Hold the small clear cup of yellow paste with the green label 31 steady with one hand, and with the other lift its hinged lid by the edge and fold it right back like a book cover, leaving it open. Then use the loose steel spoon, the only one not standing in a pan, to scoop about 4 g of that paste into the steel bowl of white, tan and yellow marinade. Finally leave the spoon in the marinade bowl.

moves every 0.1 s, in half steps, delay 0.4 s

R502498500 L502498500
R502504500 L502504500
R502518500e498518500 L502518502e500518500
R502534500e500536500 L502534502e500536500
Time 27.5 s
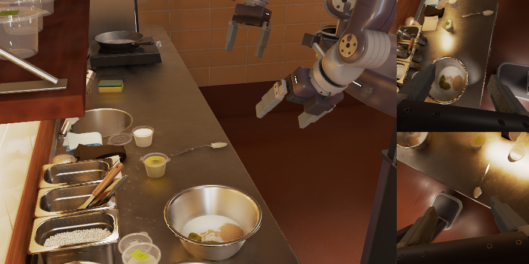C528 R531594549476592468425503566094e579481556 L541598450457576549590535525094e587489435

R502546502e498544500 L502544500e498544498
R500548502e494546503 L502548500e496546496
R500546500e496546500 L500548500e496546498
R502542500e502542500 L500542500e500544500
R502532500e508538497 L502532500e507536505
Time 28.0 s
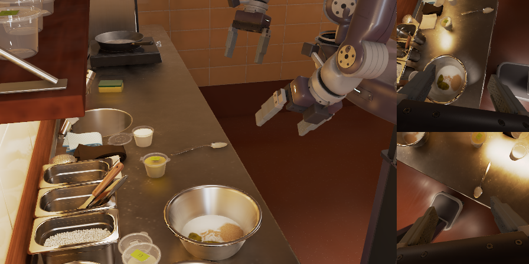C528 R531600549476592468425503566094e578486556 L542604450457576549590534525094e587493435

R502518500e512526497 L504516500e511522507
hold
L502500502
hold
hold
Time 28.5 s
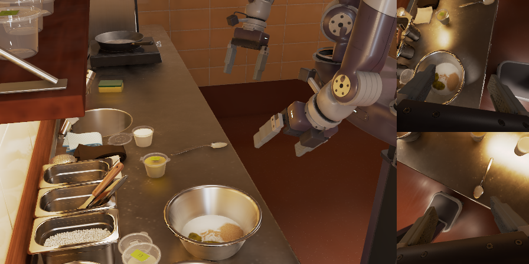C528 R530611549476592468425503566094e578498556 L541615450457576549590534525094e587506435

R498502498 L498500502500498500490
R481516488495504507500 L483502514502492496500
R462534475489508513500 L466504527503486492483
R443548467485510517500 L449506541505480490500
R430556462484512521500 L436508546505476490485
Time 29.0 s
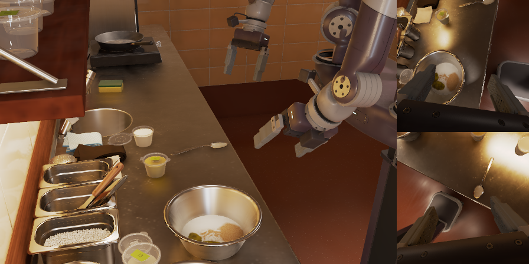C528 R531611549476592468425503566094e579499556 L541616450457576549590535525094e587507435

R426560458482514526500 L434508548507474487500
R428560456482516526500 L434508550507474487485
R430556458482516526500 L436508548507474489500
R430556458482516526500 L436506548507474489485
R428556458482516526500e448592482 L436506548505474490500
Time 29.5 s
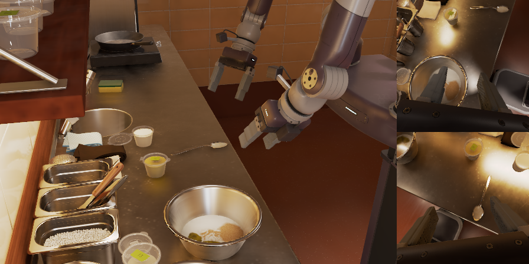C528 R516624540460583461430501571094e568510557 L529618460457579544587525542055e581508442

R428556460482514526500 L436508548505472488485
R428558460482514526500e460606475 L434508548507472487500
R432554460482516526500e475608472 L436506546507474489491
R443546465486514521500e480596474 L445504541505478492500e477512518
R456536474489510517500e486580479 L457502532503482494500e476518524
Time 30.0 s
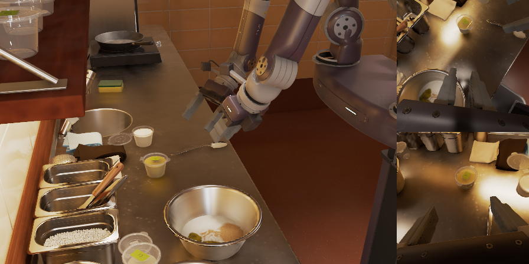C528 R494641528438564455441499581094e555536553 L511621474457582538576511564011e570512452

R479518486493506511500 L477498518504490496500e485510513
R498502496 L495496507502496500500e494504503
Le498502500
hold
R500498498500500502500 L502498498
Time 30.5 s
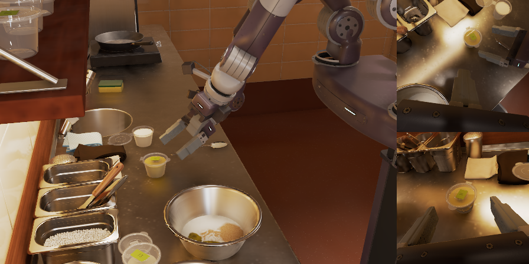C528 R478654519423545455450500586094e547562546 L496624485459585533562500578000e562517461

R500500498
hold
hold
hold
R504496500 L506498499
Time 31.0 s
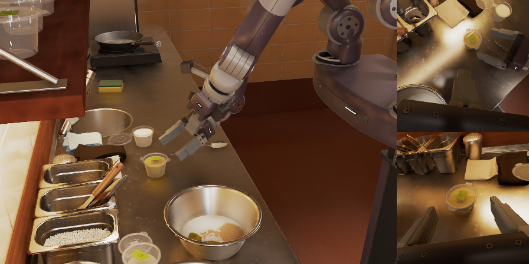C528 R478654519422544455450500587094e547564546 L496623485458585533562500579000e561518462

R504496500 L506496499
hold
hold
hold
R487518489
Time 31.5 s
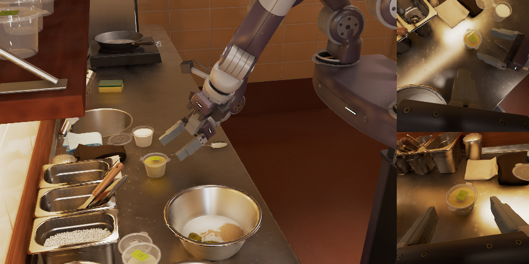C528 R478654519422544455450500587094e547564546 L496623485458585533562500579000e561518462

R470540479e493552487
R464546475e497560484 L502500498e502504500
R466538477e499556486 Le494498499
R472526480e501542490
R483516487e499528492
R493506495e500514496
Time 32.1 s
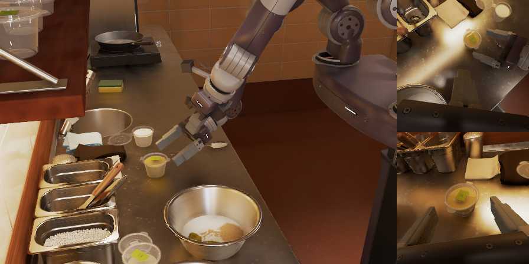C528 R474659516422544455450500587094e545569544 L496623485458585533562500579000e562518462

hold
hold
R502498500500500500492
hold
hold
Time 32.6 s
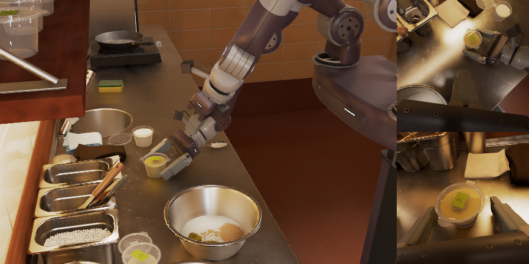C528 R467666512422544455450500587094e545579542 L496623485458585533562500579000e562518462

R502498500500500500492
hold
R502498500500500500492
hold
R502498500500500500492
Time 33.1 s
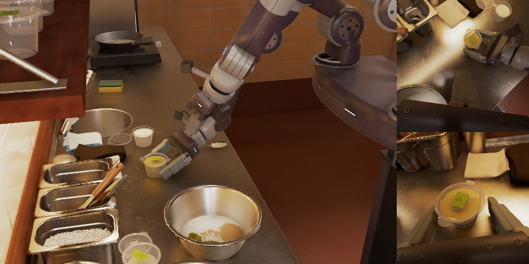C528 R467666512422544455450500587086e545579542 L496623485458585533562500579000e562518462

hold
R502498500500500500492
hold
hold
hold
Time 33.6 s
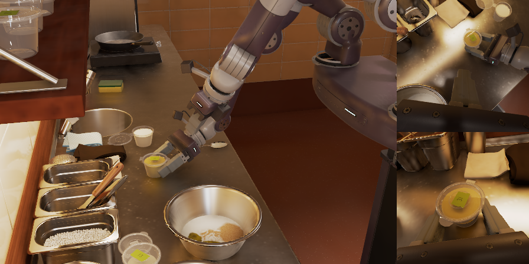C528 R467666512422544455450500587062e545579542 L496623485458585533562500579000e562518462

R502498498500500502492
hold
hold
hold
R502472500
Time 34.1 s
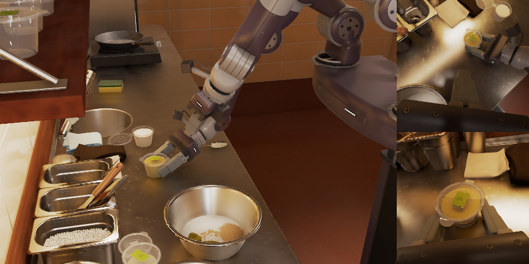C528 R467666512422544455450500587059e545579542 L496623485458585533562500579000e562518462

R502446500
R504428500
R506416495500498500500
R515414485500490500500e506422501 L504498500
R524422472500478500500
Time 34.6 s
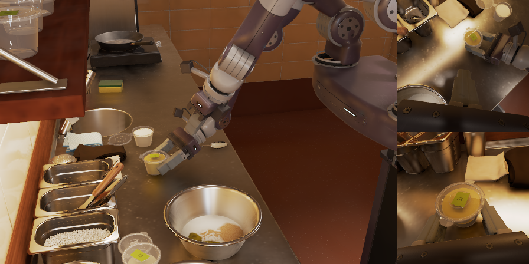C528 R467664512422543455450500587058e546577542 L496623485458585533562500579000e562518462

R531442459498470500500
R538462453498464500500
R540474450500462500500
R540482452498462500500
R537486461498468500500
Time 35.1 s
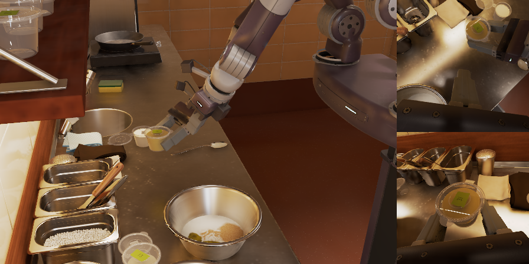C528 R471641508427544448442499581058e549558543 L496623485458585533562500579000e561517462

R531490469500474500500
R519492482500484500500
hold
hold
hold
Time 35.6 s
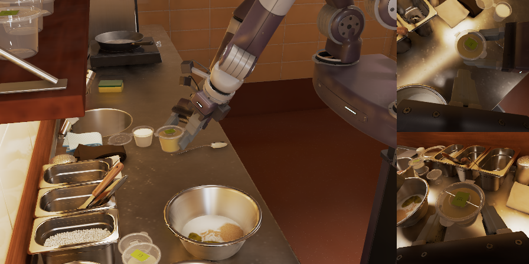C528 R481636496447544428419500559058e548552543 L496623485458585533562500579000e561517462

L502516504
L501534508
L499540510
L497540512
L493526513
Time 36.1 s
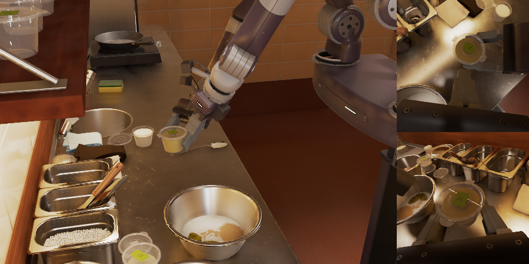C528 R482636494451544425416500555058e548552543 L496623485458585533562500579000e561517462

L491506511
L493494507
L498490504
R504498498 L500488502
L500484502
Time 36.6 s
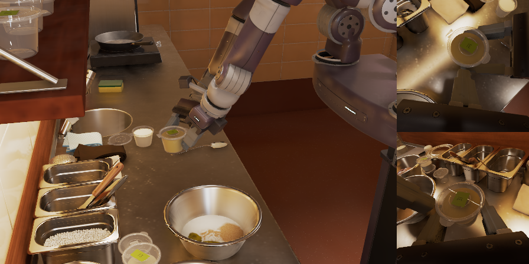C528 R482636494451544425416500555058e548552543 L494633488458585533562500579000e556525464

L498480502
L496478502
L492478501
L488476499
L480472496
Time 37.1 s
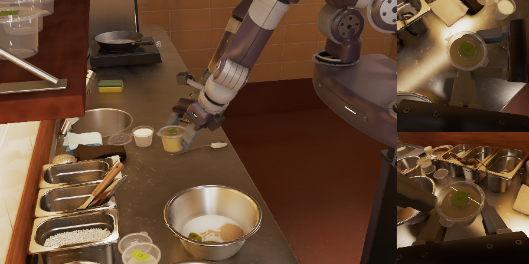C528 R482636494450544425417500555058e548552543 L493631489459585532562500579000e556524465

L473470494
L467472493
L461476489
L456486484
L456496480
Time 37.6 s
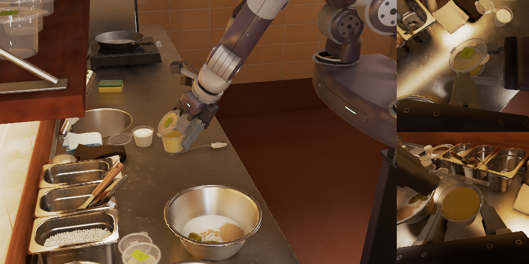C528 R482636494451544425416500555057e548552542 L489624489458585533562500579000e557521464

L460506481
L466514483
L475516488
L481516492
L487514493
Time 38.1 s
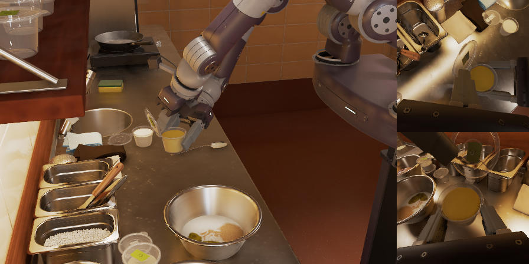C528 R482636494451544425416500555057e548552542 L477621485459585533562500579000e554524462

L493510495
L498504498
hold
L502498500
hold
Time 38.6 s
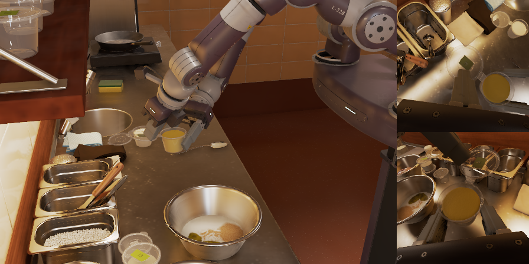C528 R482636494451544425416500555057e548552542 L471626483459585533562500579000e549532460

hold
hold
L502500500
L502504498
L502506498
L500504498
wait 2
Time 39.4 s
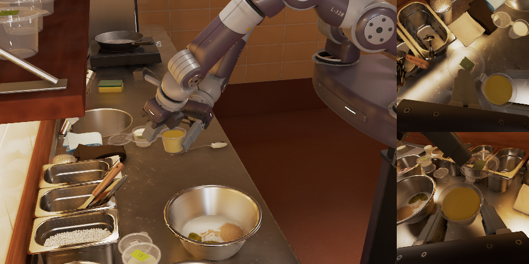C528 R482636494451544425416500555057e548552542 L470627482458585533562500579000e548533460

hold
L504480500
R500496504e506508503 L506460503500500500510
R496496526500506500500e507506513 L509450515500496504506
R491494553500512500500e504498522 L513454535503490506500
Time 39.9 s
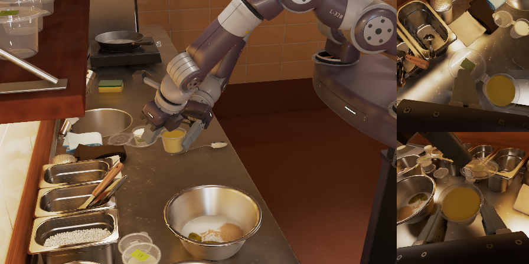C528 R482636494451544425416500555057e548552542 L470628482458585533562500579000e548534460

R485494576500518500500e501492532 L513476561507482509507e509484515
R484496588500522500500 L513502579509478515511
R485496578500520500500 L512510573505478514500
R485496564502516498500 L513510557503480510500
R487496555502514498500 L513510551505482508505
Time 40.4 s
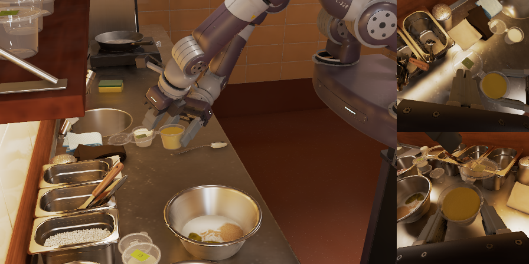C528 R481636500448544427419500558057e549552545 L471619486455583532559501581002e552527462

R489496559502514500500 L517514553505480508500
R488494569502518500500 L523520558505476506500
R485494580500520500500 L532528565504474502504
R482494588500520500500 L534536569504472498500
R480494592502522500500 L536544569503470494505
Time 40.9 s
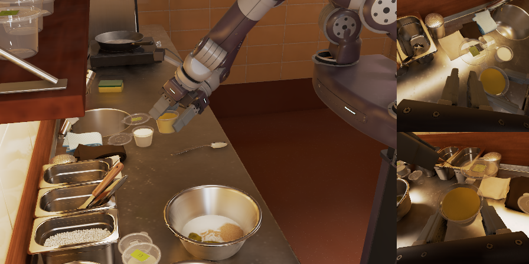C528 R476635521437545437430501571057e550550554 L473621505441576526542501591018e556528475

R480496592502524500500 L538548565503468488500
R480494592502524500500 L543550560501468484504
R480492594502524500500 L547552558501468484500
R482492594502522498500 L547552558500468482504
R482494594502522500500 L547552558500470480500
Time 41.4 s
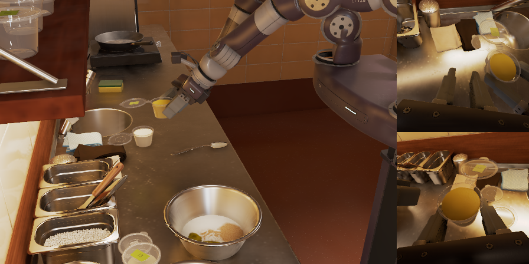C528 R472634541428545448442501581057e551550563 L480628521436575514520499598027e567544487

R484494590502522500500 L547550554502472482503
R485494576502520500500 L540542545503476486500
R491494553502514500500 L529528532501482490500
R496494522 L515512513501492494500
hold
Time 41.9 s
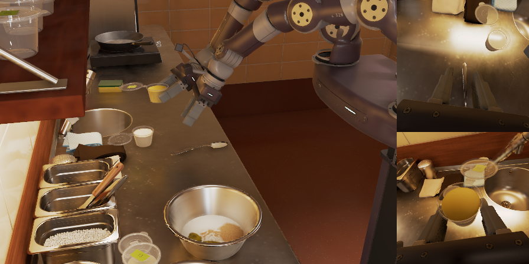C528 R466633571418547467463500593057e551550572 L494645540449586493485499599035e566557504

hold
R504496498
L502498500
hold
L506516497
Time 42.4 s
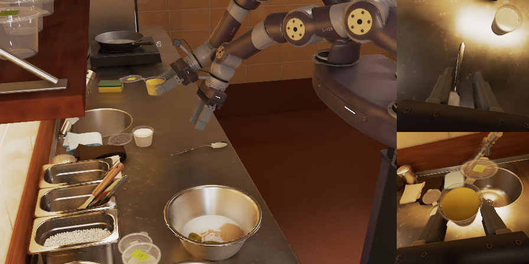C528 R464633584415548476472500596057e551551576 L500652547458590487471500596038e566566510

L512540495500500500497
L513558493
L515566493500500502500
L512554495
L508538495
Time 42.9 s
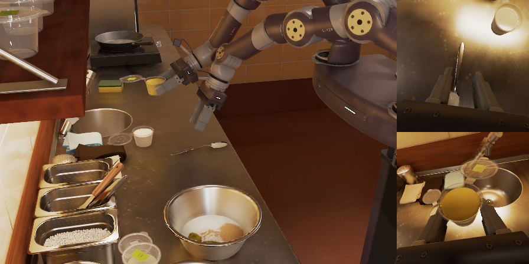C528 R464633583415548476472500596057e551551576 L500653547458590488471500596038e566567510

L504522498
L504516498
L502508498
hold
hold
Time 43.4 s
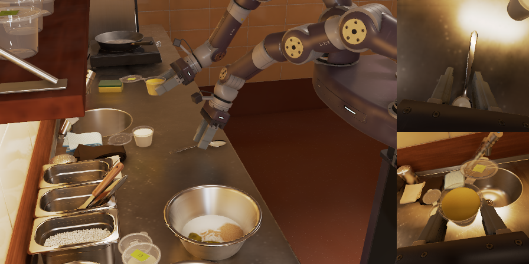C528 R464633583415548476472500596057e551551576 L502668546458590487471500596035e566577511

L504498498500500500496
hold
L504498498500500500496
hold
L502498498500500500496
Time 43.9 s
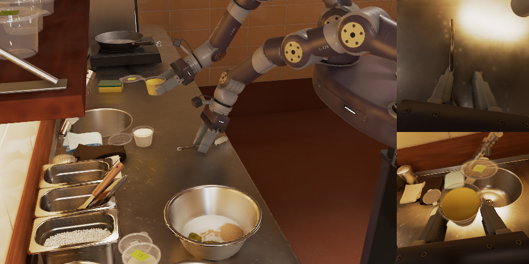C528 R464633583415548476472500596057e551551576 L502671546458590487471500596035e566580511

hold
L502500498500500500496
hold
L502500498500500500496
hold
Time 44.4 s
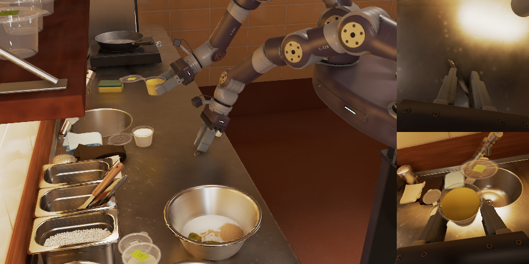C528 R464633583415548476472500596057e551551576 L503670546458590487471500596024e566580511

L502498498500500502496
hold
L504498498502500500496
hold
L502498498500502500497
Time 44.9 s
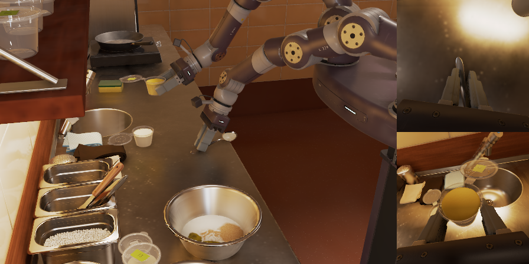C528 R464633583415548476472500596057e551551576 L502671546459590487471501596016e566580511

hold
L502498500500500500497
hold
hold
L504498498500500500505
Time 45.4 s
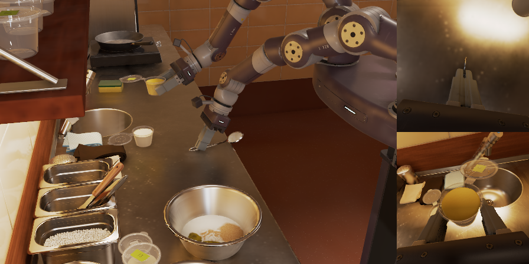C528 R464633583415548476472500596057e551551576 L503671546458590487471500596002e566579511

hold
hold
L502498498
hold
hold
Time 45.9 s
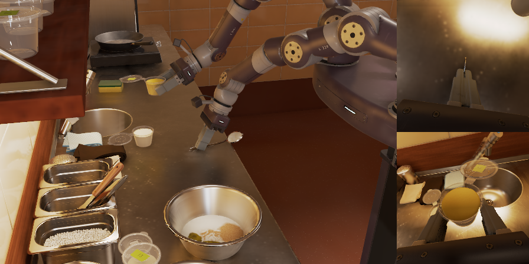C528 R464633583415548476472500596057e551551576 L502671546458590487471500596001e566580511

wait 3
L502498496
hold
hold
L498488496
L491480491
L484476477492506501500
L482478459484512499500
